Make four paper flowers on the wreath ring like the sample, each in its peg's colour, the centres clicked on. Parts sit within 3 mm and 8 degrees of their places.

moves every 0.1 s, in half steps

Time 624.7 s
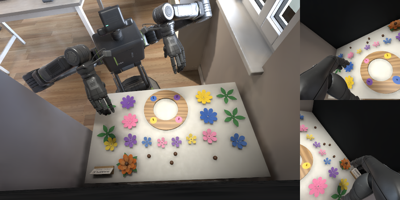C560 R434644334500600500540500408096t515488623i521606624m504606625r487607622l472604602e352628357 L508646385500600500460500592096t515512623i521394624m504394625r487393622l472396602e552628457

R498498502 L498498502
R498494502 L498494502
R499482504e504496498 L497482504e501500490
R497468506498500498500e506486497 L497468506498500498500e502492486
R497454508e504474501 L497456506e500480488
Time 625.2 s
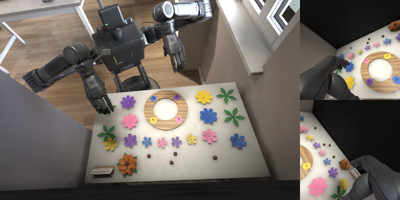C560 R434641334500600500540500408096t515488623i521606624m504606625r487607622l472604602e352627357 L507643385500600500460500592096t515512623i521394624m504394625r487393622l472396602e552627455

R497446506e505462505 L497448506e497470494
R499442504e509458507 L499442504e493466491
R500440500e509454509 L500440502e493464493
R500446500e505454511 L500446500e494462497
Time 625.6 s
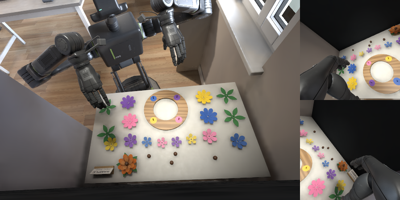C560 R433629335501600499540499408096t515488623i521606624m504606625r487607622l472604602e353618359 L507632386500600499460501592096t515512623i521394624m504394625r487393622l472396602e551620454

R498452500e501456512 L498452500e494462501
R498454502e501458510 L498454500e494462501
R498452502e501456510 L498452502e494462503
R500450502e501452512 L500450502e494460503
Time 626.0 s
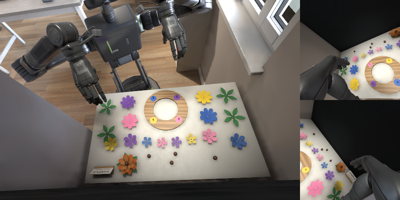C560 R433620335501600500540499408096t515488623i521606624m504606625r487607622l472604602e354610361 L507623386500600499460501592096t515512623i521394624m504394625r487393622l472396602e550613454

R500452500e501452512 L500452502e494460503
R500454500e501454510 L500452500e494460503
R500450500e501452510 L498450500e492458501
R500448500e503450510 L498448498e492458499
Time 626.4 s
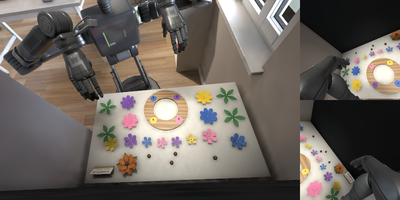C560 R434611335501600500540499408096t515488623i521606624m504606625r487607622l472604602e354600363 L507614386500600499460501592096t515512623i521394624m504394625r487393622l472396602e548604455

R498448500e503452510 L500448500e492460497
R498454500e503456508 L500452500e494464497
R500454500e503456508 L500454500e494466497
R500458500500500500500e503458506 L498458500e496468497
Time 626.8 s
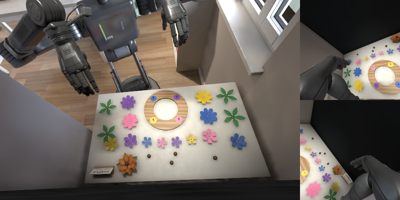C560 R434602334501600500540499408096t515488623i521606624m504606625r487607622l472604602e354591365 L507605385500600499460501591096t515512623i521394624m504394625r487393622l472396602e547597454

R500458500e503458506 L500458500500500500500e495468495
R500458500e502458504 L500458500e495470495
R500464500e500462504 L500466500e497474494
R500476500500500500500 L500478500e497488490
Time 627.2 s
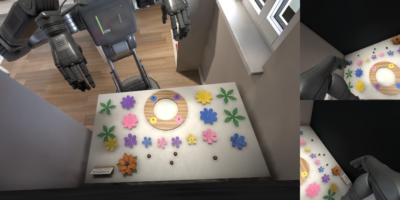C560 R434594334500600500540500408096t515488623i521606624m504606625r487607622l472604602e355583366 L508597385500600500460501591096t515512623i521394624m504394625r487393622l472396602e546591453

Le497500488
hold
L498496502500500500500
R496496502500500500500
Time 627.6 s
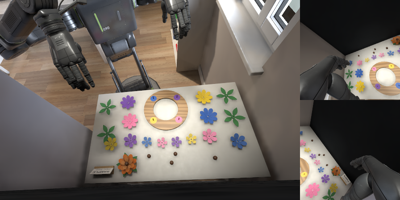C560 R434594333500600500540500408096t515488623i521606624m504606625r487607622l472604602e354582366 L508596384500600500460500591096t515512623i521394624m504394625r487393622l472396602e546592452

hold
hold
B502502497
B508507485
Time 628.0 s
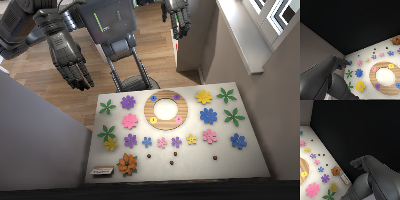C560 R433593334500600500540500408096t515488623i521606624m504606625r487607622l472604602e354582366 L507596384500600500460500592096t515512623i521394624m504394625r487393622l472396602e546591451

B517515468
B526522452
B533527440
R511500495 B537530434
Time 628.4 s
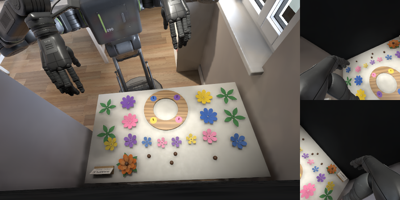C560 R428593328500600500528500404096t515488623i521606624m504606625r487607622l472604602e354582369 L507596369500600499472501596096t515512623i521394624m504394625r487393622l472396602e554592430

B539531431
B536529435
B531525445
L491494507500500500500 B523519458
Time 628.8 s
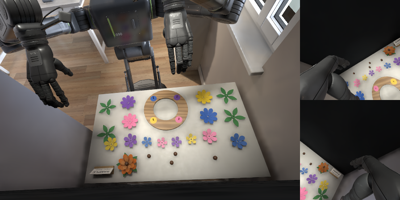C560 R419594318500600500510500400096t515488623i521606624m504606625r487607622l472604602e353582374 L506597343500600500490500600096t515512623i521394624m504394625r487393622l472396602e562591396

B513511475
hold
hold
hold
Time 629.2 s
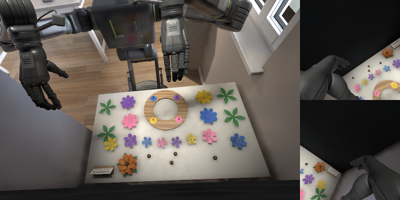C560 R416593317500600500505500400096t515488623i521606624m504606625r487607622l472604602e353582376 L503596339500600500495500600096t515512623i521394624m504394625r487393622l472396602e563591388

hold
hold
hold
hold
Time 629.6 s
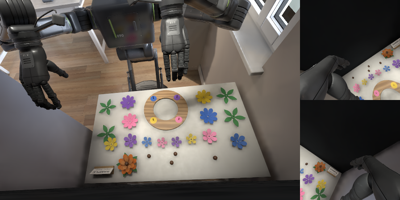C560 R416593317500600500505500400096t515488623i521606624m504606625r487607622l472604602e353582375 L503596338500600500495500600096t515512623i521394624m504394625r487393622l472396602e563592388

hold
hold
R499498504
Li499500500m500513500r500505501
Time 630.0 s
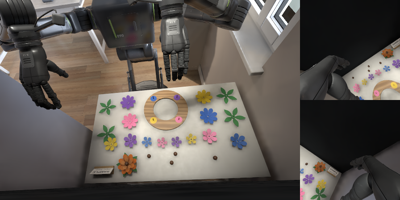C560 R416593317500600500505500400096t515488623i521606624m504606625r487607622l472604602e353582375 L503596339500600500495500600096t515512623i521394624m504394625r487393622l472396602e563591388

L500500500i497500500m500539491r500528499l501515506
Li495500500m501557468r501560478l505546502
Li495500500m502548453r502560452l507564478
Lm502525459r504537447l506549454
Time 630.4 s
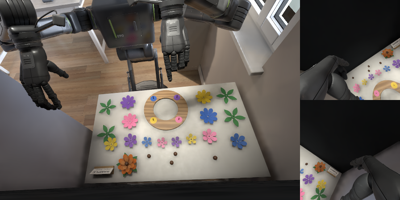C560 R416593317500600500505500400096t515488623i521606624m504606625r487607622l472604602e353582375 L503596338500600500495500600075t515512623i517395624m505450597r488451602l475440605e563592388

Ll503521458
Lm501501492r500500487l500501478
Lm500500498l500499493
Lr500499499l500499497
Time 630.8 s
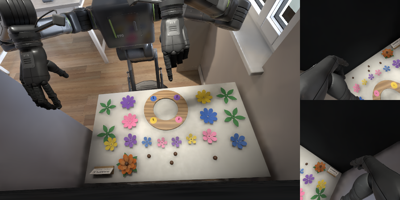C560 R416593317500600500505500400096t515488623i521606624m504606625r487607622l472604602e353582375 L503596338500600500495500600072t515512623i515395624m506457574r490460567l478461562e563592388

Ll501500498
Ri499500500m500493500r500499500 Lr500500499l501500498
Ri497500500m500467494r500480501l501492504 Ll501500499
Ri495500500m501444473r501448487l503463506
Ri495500500m502448456r502436457l507439486
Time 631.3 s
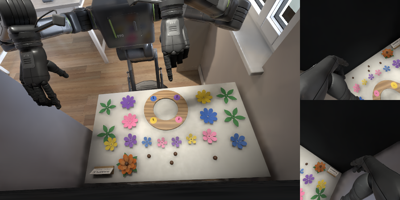C560 R416593317500600500505500400086t515488623i518605624m505574619r488584622l473593607e353582375 L503596338500600500495500600072t515512623i515395624m506457575r490460566l479461560e563592388

Rm502470459r502456447l507444457
Rm501491477r502484459l505472452
Rm501498492r501498485l501495470
Rm500499495r500500498l500501493
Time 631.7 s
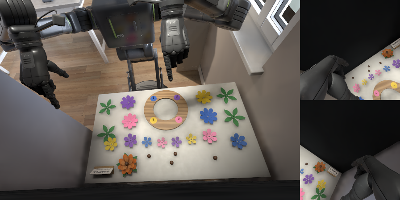C560 R416593317500600500505500400072t515488623i515605624m506544579r490540569l479539562e353582375 L503596338500600500495500600072t515512623i515395624m506457575r490460566l479461560e563592388

Rr500500498l500500498
Rm500500497r500501497
Rl500500498
R500500502t500503501i500492502r500500498l500500499 L502500502500498500500t500497501i500508502
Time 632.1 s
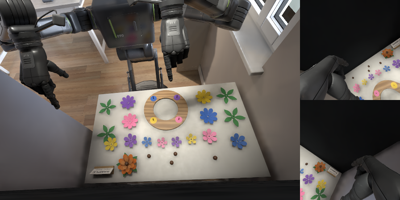C560 R416593317500600500505500400072t515488623i515605624m506543575r490540567l479539560e353582375 L503596338500600500495500600072t515512623i515395624m506457575r490460566l479461560e563592388

R498518502t500508502i500486502 L518518502500492500500t500492502i500514502e519498520
R496540502500498500500t500511501i500484497 L539542503500486500500t500489501i500516497e540498543
R492568503t500512501i500488494 L561566504500478500500t500488501i500512494e553512556
R493584505500496500500t500510498i500490487 L575580505500472500500t500490498i500510487e556530558
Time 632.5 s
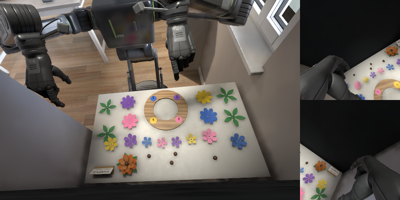C560 R416600317500600500506500400052t515499625i515587622m506544574r490540566l478539560e351585375 L509603338500600500486500599052t515501625i515413622m506457575r490460566l479461560e569592394

R492596503500496500500t500509493i501489485 L581590504500468500500t500491493i501511485
R492600503500496500500t500511487i501489489 L583592502500466500500t500489487i501511489
R490598503500496500500t500511484i501490494 L581592502500468500500t500489484i501510494
R490598503500496500500t501511488i501491499 L581590504500468500500t501489488i501509499
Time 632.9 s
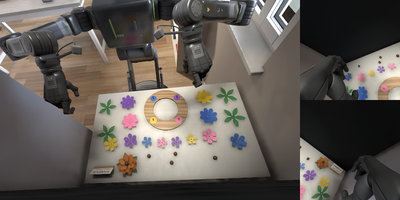C560 R414620317500600500509500400031t516513613i516574608m506544574r490540566l478539560e345595377 L526621339499600500465500594031t516487613i516426608m506457575r490460566l479461560e578601405

R490598503500496500500t501511493i501495500 L579590504500468498500t501489493i501505500
R492598503500496500500t501510498i500497500 L581588504500468498500t501490497i500503500
R490598503500496500500t500504498i501494498m500500499r500500499l500500499 L581590502500468500500t500496498i501506498m500500499r500500499l500500499
R490598503500496498500t500497500i500499500m500500499r500501500l501500500 L583590504500468500500t500503500i500501500m500500499r500500501l500500499
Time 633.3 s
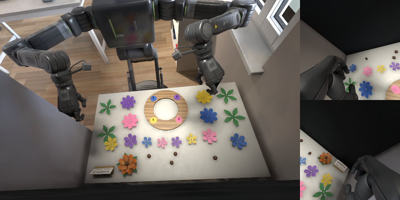C560 R413639317500600500511500401017t517524607i517568607m506544574r490540566l478539560e341604379 L541639339500600500446499584017t517476606i517432607m506457574r490460566l479461560e583608414

R490598503500496498500t500499500m499500500r500501500 L583592504500466498500t500501500m500499500r500500501l501500500
R490598503t500501500i500499500m500500501r500500501 L581590504498468498500t500499500i500501500m500500501r500500501l500500501
R490596503500496500500t501510497i502491496m500500498r500500498l500501498 L579590502498468500500t501490497i502509496m500500498r500499498l500500499
R490598503t500502500i500501500m501500500r500499500l500501500 L581590502500468500500t500499500i500499500m500501500r500500499l499500500
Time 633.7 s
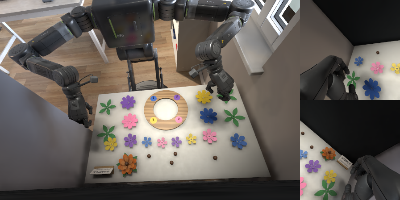C560 R411658318500600500514500401014t517525606i518565607m506543574r490540566l479539559e338613381 L557657339500600500429500570015t517475606i518435607m506456574r490460566l479461560e586613422

R490598503498496500500t500501501 L581590502500468498500t500499501l501500500
R490598501498496500500m500500502r500500501l500500501 L581590502500468498500m500500501r500500501l500500501
R490598503500496500500e499534506 L581590502500468498500
R490598503500496500500 L581592502500468500500
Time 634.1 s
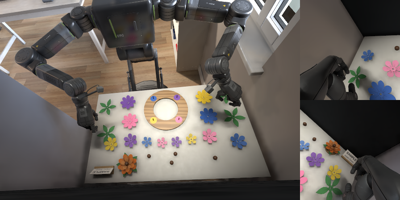C560 R409678318500600500516500401015t517526607i517568608m506543574r490540566l479540560e337621383 L573676339500600500416500553015t517474606i517432608m506457574r490460566l479461560e586617424

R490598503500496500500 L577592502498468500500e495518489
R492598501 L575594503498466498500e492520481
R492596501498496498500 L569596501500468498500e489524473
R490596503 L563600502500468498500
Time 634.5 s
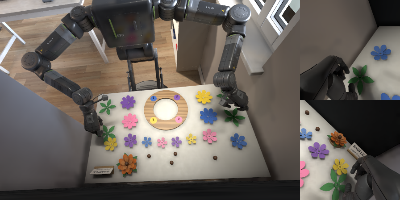C560 R408697318500600500519500402015t517526607i517568608m506543575r490540566l479540560e338628383 L588694339500600500406500534015t517474607i517432608m506457574r490460566l478461560e585621421

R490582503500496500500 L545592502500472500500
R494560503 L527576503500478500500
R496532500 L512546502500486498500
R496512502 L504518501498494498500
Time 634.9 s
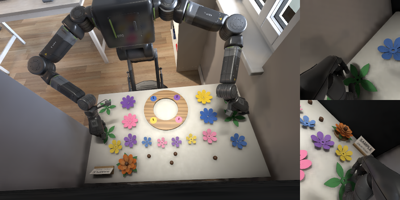C560 R407710318500600501521501402015t517526607i517568608m506543575r490540566l479540560e340634384 L595710340500600501402500519015t517474607i517432608m506457574r490460566l478461560e582628415

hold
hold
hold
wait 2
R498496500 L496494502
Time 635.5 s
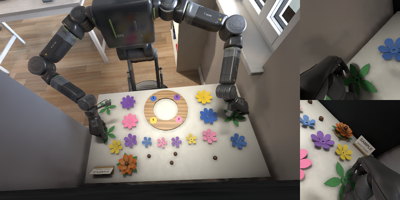C560 R407710318500600500521500402015t517526607i517568608m506543575r490540566l479540560e340634384 L595710340500600500402500518015t517474607i517432608m506457574r490460566l478461560e582628415

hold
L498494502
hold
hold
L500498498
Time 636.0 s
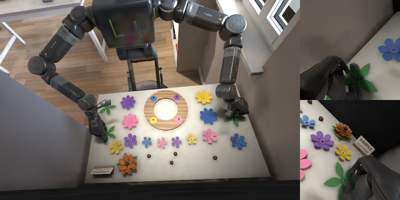C560 R407710318500600500521500402015t517526607i517568608m506543575r490540566l479540560e340634384 L595710340500600500402500518015t517474607i517432608m506457574r490460566l478461560e582628416

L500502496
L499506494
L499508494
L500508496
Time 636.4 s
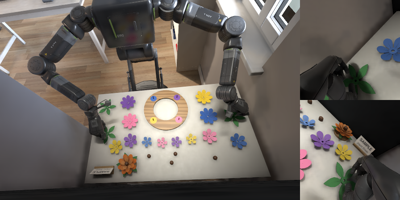C560 R407710318500600500521500402015t517526607i517568608m506543575r490540566l479540560e340634384 L595712338500600500402500518015t517474607i517432608m506457574r490460566l478461560e581629414

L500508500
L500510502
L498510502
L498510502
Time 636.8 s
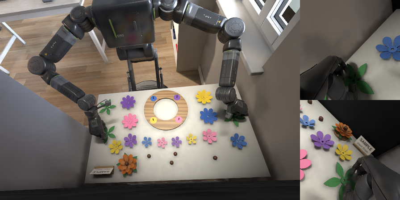C560 R407710318500600500521500402015t517526607i517568608m506543575r490540566l479540560e340634384 L595714338500600500402500519015t517474607i517432608m506457574r490460566l478461560e580630413

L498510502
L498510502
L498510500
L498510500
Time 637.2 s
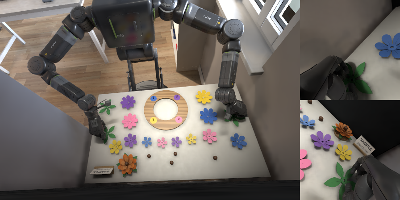C560 R407710318500600500521500402015t517526607i517568608m506543575r490540566l479540560e340634384 L596717338500600500402500519015t517474607i517432608m506457574r490460566l478461560e580631413

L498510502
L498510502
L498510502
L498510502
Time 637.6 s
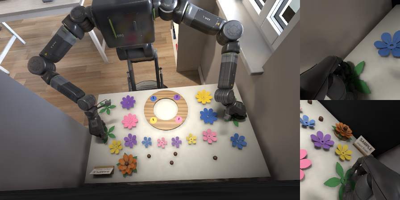C560 R407710318500600500521500402015t517526607i517568608m506543575r490540566l479540560e340634384 L595718338500600499402500518015t517474606i517432607m506457574r490460566l478461560e579632412

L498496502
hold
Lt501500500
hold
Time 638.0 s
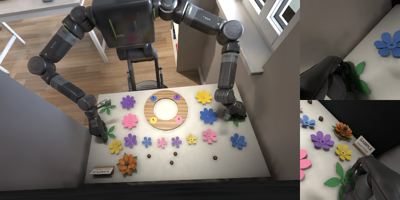C560 R407710318500600500521500402015t517526607i517568608m506543575r490540566l479540560e340634384 L595718338500600500402500519015t517474606i517432607m506457574r490460566l478461560e579632412

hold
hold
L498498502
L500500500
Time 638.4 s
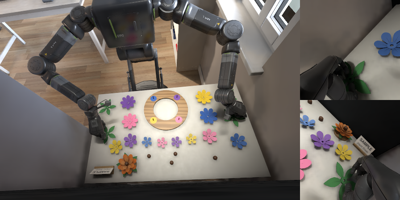C560 R407710318500600500521500402015t517526607i517568608m506543575r490540566l479540560e340634384 L595718338500600500402500519015t518474606i517432608m506457574r490460566l478461560e579632412

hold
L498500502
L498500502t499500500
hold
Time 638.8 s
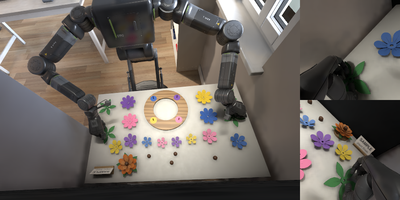C560 R407710318500600500521500402015t517526607i517568608m506543575r490540566l479540560e340634384 L595718338500600500402500519015t517474606i517432607m506457574r490460566l478461560e579632412

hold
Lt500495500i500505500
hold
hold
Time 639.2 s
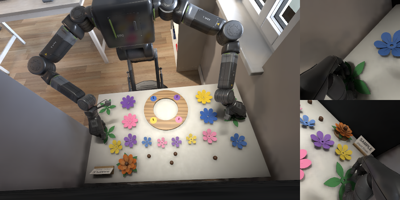C560 R407710318500600500521500402015t517526607i517568608m506543575r490540566l479540560e340634384 L596719338500600500402500519009t517470606i518436607m506457574r490460566l478461560e579632412

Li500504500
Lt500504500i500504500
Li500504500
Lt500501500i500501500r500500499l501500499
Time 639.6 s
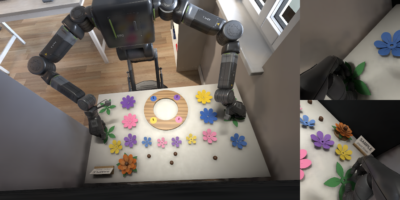C560 R407710318500600500521500402015t517526607i517568608m506543575r490540566l479540560e340634384 L596719338500600500402500519009t517472606i518439607m506457574r490460566l478461560e579632412

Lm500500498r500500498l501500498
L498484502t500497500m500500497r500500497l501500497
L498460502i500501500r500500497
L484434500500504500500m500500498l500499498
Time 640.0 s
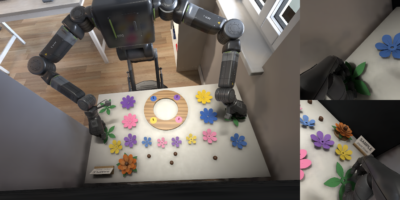C560 R407710318500600500521500402015t517526607i517568608m506543575r490540566l479540560e340634384 L595714338500600500402500519008t517470606i518438608m506457571r490460563l479461557e580631413

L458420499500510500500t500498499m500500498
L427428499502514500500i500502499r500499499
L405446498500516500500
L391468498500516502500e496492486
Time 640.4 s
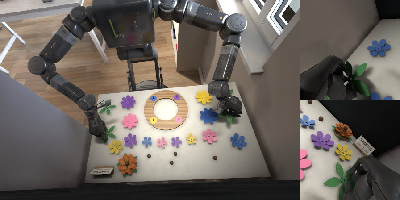C560 R407710318500600500521500402015t517526607i517568608m506543575r490540566l479540560e340634384 L581702338500600500404500528007t517469606i518438608m506457569r490459562l479460556e582627415

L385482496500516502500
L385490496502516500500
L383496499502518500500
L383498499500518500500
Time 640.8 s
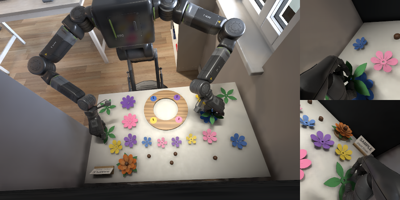C560 R407710318500600500521500402015t517526607i517568608m506543575r490540566l479540560e340634384 L559701337500600501408500538007t517469606i518438608m506457569r490459562l479460556e579628410

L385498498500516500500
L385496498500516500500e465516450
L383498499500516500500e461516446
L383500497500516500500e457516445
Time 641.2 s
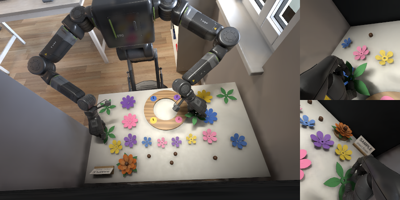C560 R407710318500600500521500402015t517526607i517568608m506543575r490540566l479540560e340634384 L537701336500600500412500548007t517469606i518438608m506457569r490459562l479460556e573632401

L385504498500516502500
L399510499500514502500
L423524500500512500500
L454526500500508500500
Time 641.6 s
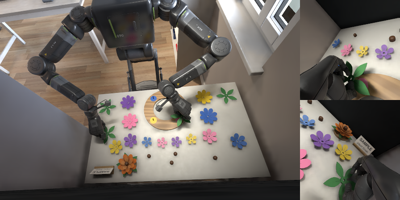C560 R406710318500600500521500402015t517526607i517568608m506543575r490540566l479540560e340634384 L519704336500600500417500556007t517469606i518438608m506457569r490459562l479460556e563637392

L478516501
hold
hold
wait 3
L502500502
